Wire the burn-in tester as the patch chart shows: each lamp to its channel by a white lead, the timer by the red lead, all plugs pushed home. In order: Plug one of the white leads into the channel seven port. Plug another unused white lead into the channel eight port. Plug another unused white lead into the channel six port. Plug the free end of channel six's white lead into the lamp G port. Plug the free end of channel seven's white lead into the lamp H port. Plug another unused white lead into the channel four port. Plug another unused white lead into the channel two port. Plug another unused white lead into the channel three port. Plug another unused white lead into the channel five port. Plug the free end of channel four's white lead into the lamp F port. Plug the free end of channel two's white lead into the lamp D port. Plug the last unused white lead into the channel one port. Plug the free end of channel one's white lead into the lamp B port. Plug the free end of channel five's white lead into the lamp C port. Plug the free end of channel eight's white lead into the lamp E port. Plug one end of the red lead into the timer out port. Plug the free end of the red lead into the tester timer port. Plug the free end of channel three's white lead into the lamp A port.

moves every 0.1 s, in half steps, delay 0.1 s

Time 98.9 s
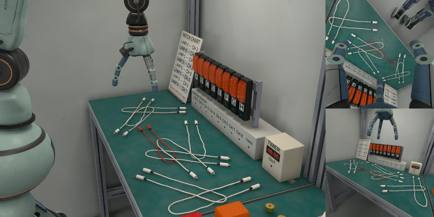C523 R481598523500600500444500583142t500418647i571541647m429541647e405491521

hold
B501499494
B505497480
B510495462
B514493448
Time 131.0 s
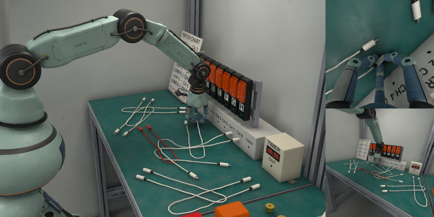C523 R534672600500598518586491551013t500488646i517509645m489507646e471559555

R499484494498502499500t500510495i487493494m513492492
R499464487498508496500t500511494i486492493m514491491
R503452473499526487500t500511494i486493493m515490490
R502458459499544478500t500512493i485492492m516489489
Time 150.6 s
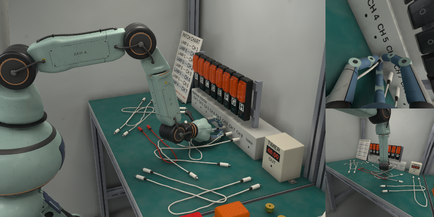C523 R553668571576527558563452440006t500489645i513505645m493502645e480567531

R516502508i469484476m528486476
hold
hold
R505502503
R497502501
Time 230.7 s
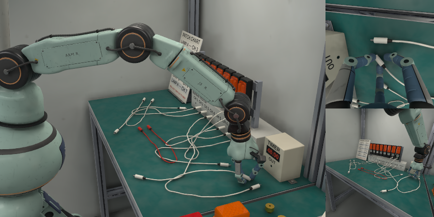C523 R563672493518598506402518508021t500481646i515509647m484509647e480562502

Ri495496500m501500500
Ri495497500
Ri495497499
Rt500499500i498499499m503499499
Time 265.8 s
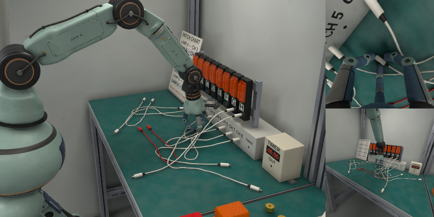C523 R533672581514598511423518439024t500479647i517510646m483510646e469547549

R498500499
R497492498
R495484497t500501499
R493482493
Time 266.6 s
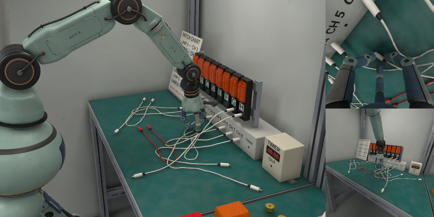C523 R531669580514598511423518439024t500480646i517510647m483510647e468543548

hold
hold
hold
R498506499
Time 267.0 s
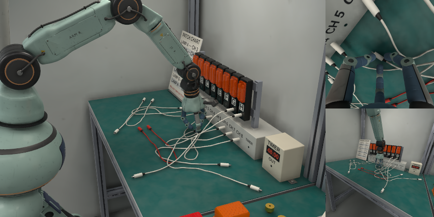C523 R531669579514598511423518439024t500480646i517510647m483510647e468543548

R498512499
R498514499
R500512500
R502510501
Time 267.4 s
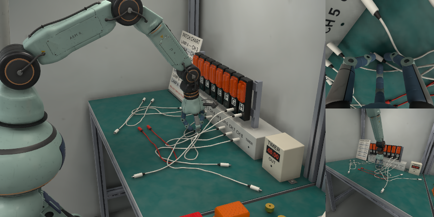C523 R531671579514598511423518439024t500480646i517510647m483510647e468544548

R505508503t500500501
R506506506
R506508506t500497502
Rt500496502
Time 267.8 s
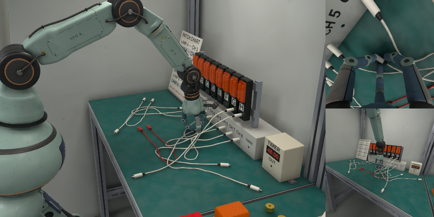C523 R532671580514598511423518439022t500483645i517510647m483510647e469545549

Rt500495502
hold
R500508500t500494503
hold
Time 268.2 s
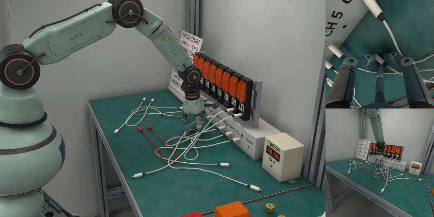C523 R533672580514598511423518439025t500479647i517510647m483510647e469546549

hold
Rt500502499i500501500
Rt500509498i495498500m504498500
hold
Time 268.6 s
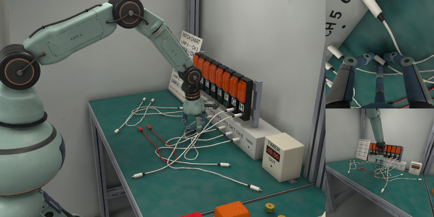C523 R533672580514598511423518439025t500477648i517510647m483510647e469546549

Rt500507499m505497500
Rt500506500i495497500m505497500
Rt500505500i495497500m505497500
Rt500500499i495497500m501500500
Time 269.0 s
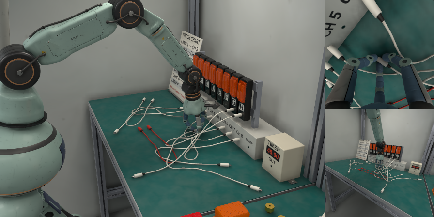C523 R533672580514598511423518439014t500486647i513507647m487507647e469546549

Rt500509495i488494493m511493493
Rt500518489i477487483m523487483
Rt500526483i468483472m532482473
Rt500523486i470485476m531483475
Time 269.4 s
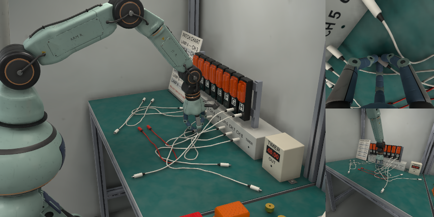C523 R533672580514598511423518439006t500490645i510503645m489505645e469546549

Ri472490479m529487478
Rt500519488
Ri471489478
Rt500514492i476490483m524489483
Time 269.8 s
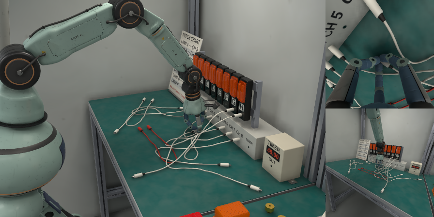C523 R533672581514598511423518439001t500494643i510502645m491503644e469546549

R497502498t500505497i490496495m510496495
R497498498t500499500i501500500m499500500
R495492497t500497500i502502500m498502500
R493484493t500496500i504503500m496503500
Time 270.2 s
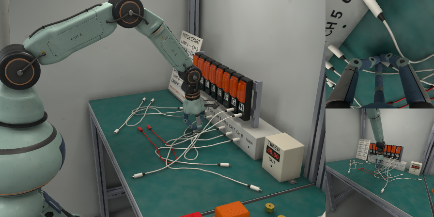C523 R532671580514598511423518439004t500491644i511502645m490503645e469545549

R489482491t500493501i506505501m494505501
R486486489t500492502i505505501m494505501
R490494494t500493502i504505501m496504501
R497498498t500495502i502503501m498503501
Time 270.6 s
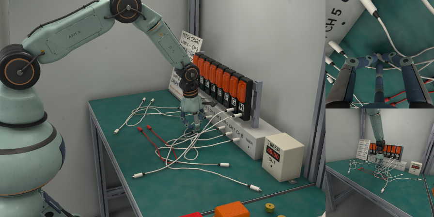C523 R530668578514598511423518439019t500483645i516508646m484508646e467541548

Ri501502501
hold
hold
R495504497496504507500
R492510495493508512500
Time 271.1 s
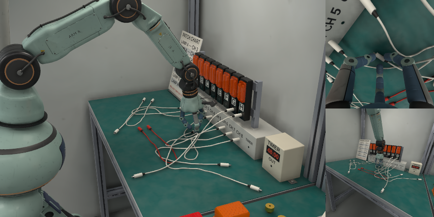C523 R530668578513599511422517439023t500481647i517509646m483510646e467541548

R495510497
R498508499
R500508500
R500510500
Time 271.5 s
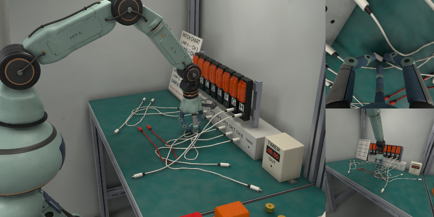C523 R529670578509599507420512441023t500481646i517509646m483510646e468544548

R501510503t500499500
R504506505
R506506506
R507508504t500496502
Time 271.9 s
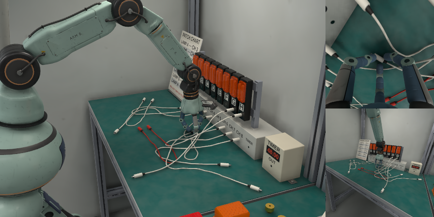C523 R529671578509599508420512441022t500482645i517509646m483510646e469545549

hold
R500506500499500502500t500496502
Ri496498500m503498500
Rt500499500
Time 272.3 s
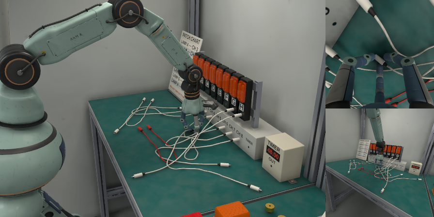C523 R530672579509599507420511441024t500478647i517509647m484510646e469546549

Rt500501499i496498500m504498500
Ri496498500m504498500
Rt500501500i495498500m504498500
Ri499500500m504498500
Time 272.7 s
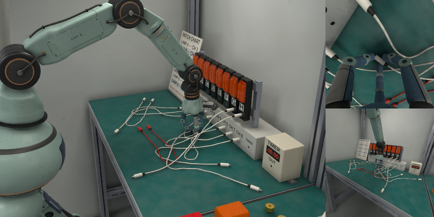C523 R530672579509599507420511441019t500478647i513507647m487508647e469546549

Rt500510496i488493493m511494494
Rt500520490i477487483m522487484
Rt500526485i468482474m530483475
Ri470483475m529484476
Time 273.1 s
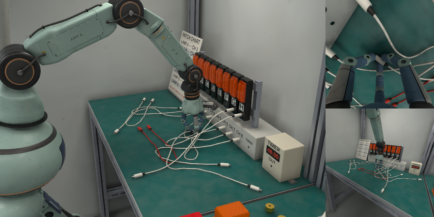C523 R530672579509599507420511441013t500481645i511505646m489505645e469546549

Rt500523487i470485476
Rt500514492i473489479m526489480
hold
R500502500t500513492i474489479m525489480
R500500500t500507496i481493487m518494488
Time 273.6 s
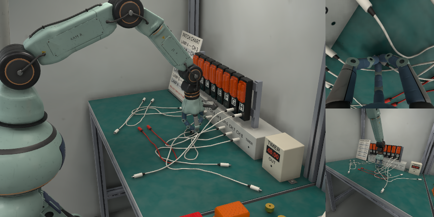C523 R530671579509599507420511441003t500490642i509501644m491501643e469546549

R498496499t500497502i497502498m502502498
R493486496501500498500t500486505i511510503m489510503
R486474492502500497500t500490505i509509503m491509503
R482468487503500495500i508509503m492509504
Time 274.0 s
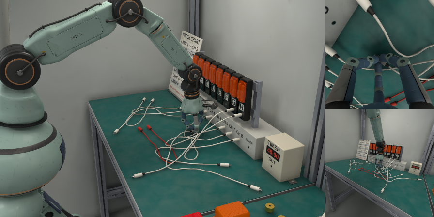C523 R529669578510599508420512441015t500482645i513505645m487505644e468542548

R481468486503500495500t500500501i502503501m498503502
R486474489503500495500t500501500m500501500
R490482494
R493488496
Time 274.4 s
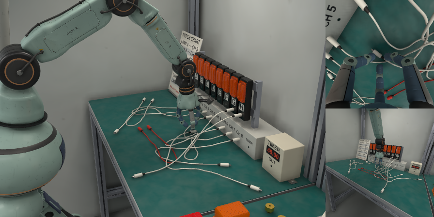C523 R526663575513599510420517442025t500480647i518510647m482510647e464534546

R497494498500500500500
hold
hold
hold
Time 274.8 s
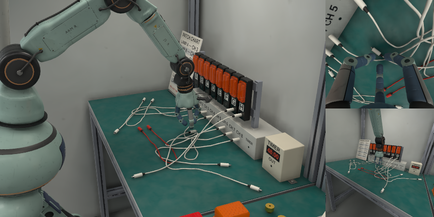C523 R525662575514599510420517442024t500480647i517510647m483510646e464533546

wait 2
R508518510501508498500
R513534520501516498500
R509534515500512500500
R503520507
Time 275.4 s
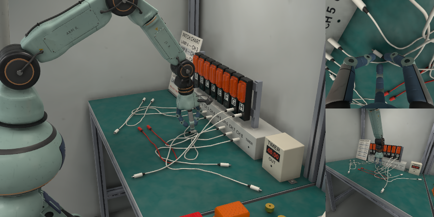C523 R527667578515598509417517448024t500480647i517510647m483510646e466538548

R500508500
hold
hold
R502504497
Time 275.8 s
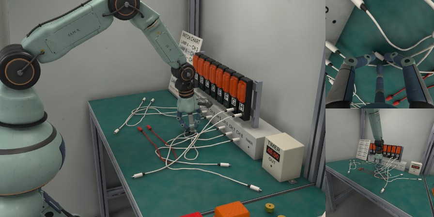C523 R527668578515598509416517448024t500480647i517510647m483510646e466539548

R503506495
hold
hold
hold
R500504500
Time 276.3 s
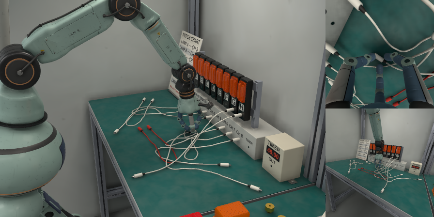C523 R527669577515598509416517448024t500480647i517510647m483510646e467540548

R500508500
R500512500
R500512500
R502508501
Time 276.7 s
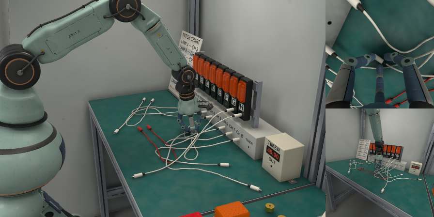C523 R527671577515598509416518448024t500480647i517510647m483510646e467541548

R503506502
R503506502
R503508502
R503508502
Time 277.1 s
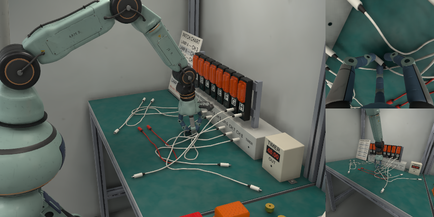C523 R528671578515598510416518448024t500481646i517510647m483510646e468542548

hold
Rt500498501
R497508501i496497500m504498500
Rt500498501
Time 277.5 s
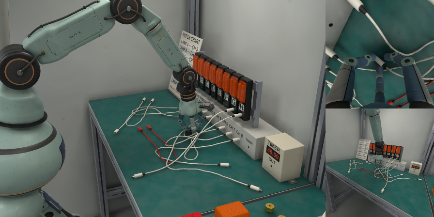C523 R528672578515598510416518448023t500481646i517510647m483510646e468542548

Ri495497500m504498500
Ri495497500m504498500
Ri495498500m504497500
Ri495497500m499500500
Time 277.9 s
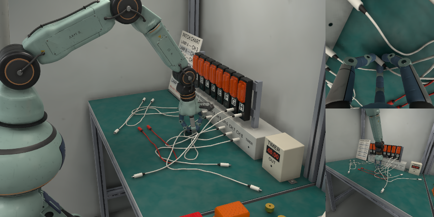C523 R528672578515598510416518448016t500481646i511506647m487508647e468542548

Ri495497500m499500500
Rt500504498i492496495m509495495
Ri494497495
Rt500504499
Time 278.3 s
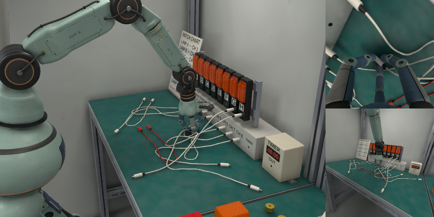C523 R528672578515598510416518448013t500482645i509505647m487507646e468542548

Rt500504499i493496496m509495496
Rt500505499i491496495m509494495
Ri490495495m510494495
R498504499t500507498i489495494m511493494
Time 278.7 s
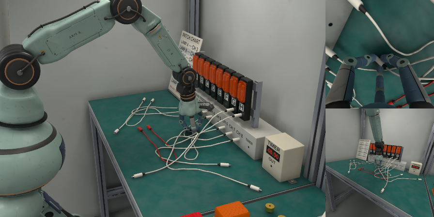C523 R528672578516598510416518448013t500482645i510505646m488507646e468542548

R498498499i488494493m512492493
R498490499t500508497i487494493m513492493
R497476498500500500500t500510496i486494492m514492492
R496454500500500496500i485495491m515492491
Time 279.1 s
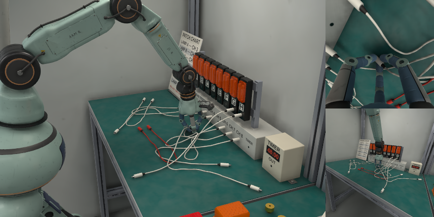C523 R528669578515598510416518448008t500485645i508502645m489506646e467540548

R494416499503500492500t500508496i486496491m515492491
R492380497505500489500t500509496i485495491m515491491
R495372497506498483500t500510495i484495491m516490490
R500390500509498475500t500511495i483495490m517490489
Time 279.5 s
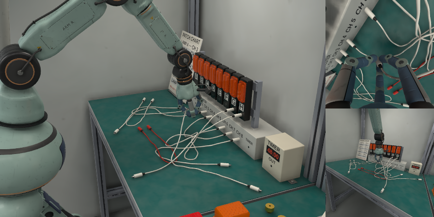C523 R527647577525596513419528448007t500485645i507502645m490506645e457523544

R510450504512496465500t500511494i482494489m518489488
R517506506515496457500t500512493i482494488m519489487
R517536506517502458500t500513493i481493487m520488486
R515542507518506460500t500513493i480493486m521487485
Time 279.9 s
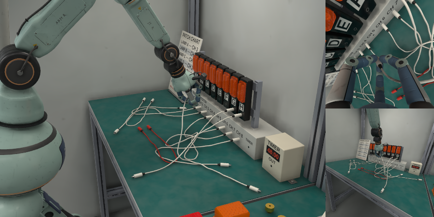C523 R531643579550583523431555452006t500486644i507503645m490506645e453519543

R516554508519510462500t500514493i479492486
R522570509517514461500t500515492i479492485m522486483
R528582513507514459500i478492484m523485482
R530588512496512457500t500516491i477491484m524485482
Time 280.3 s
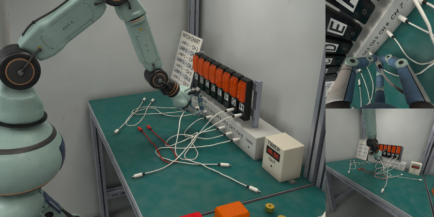C523 R536656581573563526446576464006t500486644i506502644m490506645e462534550

R529576511491510461500t500517490i477491483m524484481
R522558509490508468500t500518490i476491483m525484480
R515534507494506480500t500518489i475490482m526483479
R508520505497502489500t500519488i475490481m527483478
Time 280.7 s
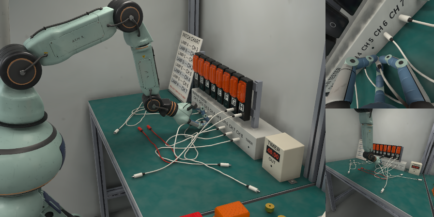C523 R541667582586547518462584462005t500486644i506502644m490506645e467551557

Rt500520488i474489480m528482477
hold
hold
hold
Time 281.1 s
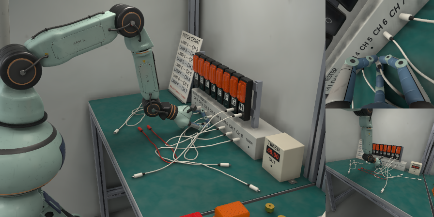C523 R542668583588545518464585462005t500486644i506502644m490506645e468555558

hold
hold
R510498499504500490500i474490480m527481476
R520498498506498483500
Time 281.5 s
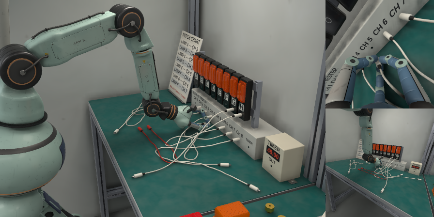C523 R543668583589542518467586462005t500486644i506502644m490506645e468556558

R524502499508496479500
R522502502507496481500
R517502503503498488500i475491481
R514502504501500494500
